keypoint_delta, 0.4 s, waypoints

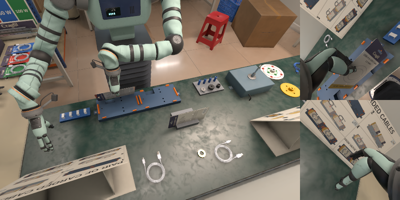R -392 615 254, 0 100 0, 28 0 -96, 81, tips 13 -10 103, 18 89 104, 3 90 105. L -158 607 490, -9 94 32, -26 -33 91, 0, tips 13 -33 105, 18 -41 105, 4 -41 106. Base. Camera 723, 2 81 59, 100 -2 0

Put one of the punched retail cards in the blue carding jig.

R500500500t500500500i500500500 L500504501499500500499500500t501487495i499505498m500504498 B500500500
